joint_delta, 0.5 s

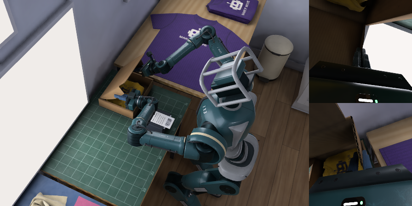R joints 106 41 -124 106 -151 55 102, 616 -204 133, 84 -5 -54, -8 -100 -3, 14. L joints 85 14 -112 95 -2 -87 -65, 610 35 143, 99 10 -11, -11 99 -5, 3. Torso joints 265. Base. Camera -8 1007 1579, 23 -57 -79, -89 -44 6

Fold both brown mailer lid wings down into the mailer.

R496489505498503509502499 L499498500498503501499497 B500500500
